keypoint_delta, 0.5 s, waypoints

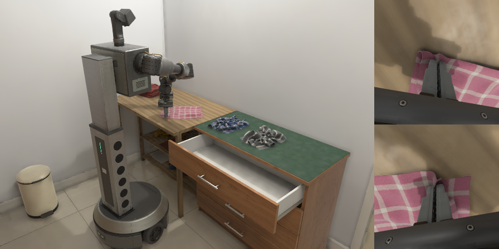R -176 870 2101, 0 100 0, -100 0 -3, 3. L -182 870 2294, 0 100 0, 100 0 2, 2. Base. Camera 1670, -1 41 91, 100 2 0

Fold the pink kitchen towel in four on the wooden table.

R494500502522500497480500496 L500501501504500499495500499
